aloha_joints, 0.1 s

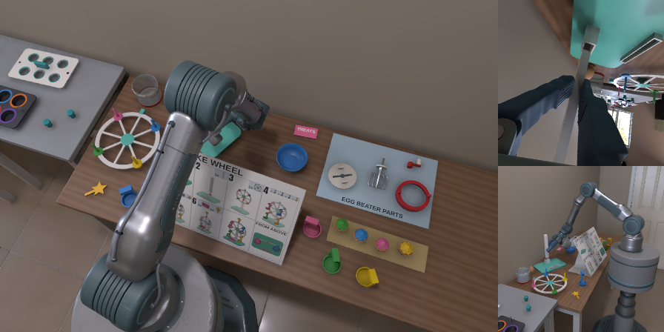R joints 6 54 101 88 51 -148, 656 130 132, 32 75 -58, -92 40 1, 13. Torso joints 248. Base. Camera 41 -287 1161, 39 19 -90, 37 -93 -3
[0.103, 0.944, 1.759, 1.537, 0.896, -2.588, 0.14, 0.248, 0.000, 0.000, 0.000]

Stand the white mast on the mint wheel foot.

[0.104, 0.947, 1.759, 1.540, 0.901, -2.598, 0.00, 0.248, 0.000, 0.000, 0.000]
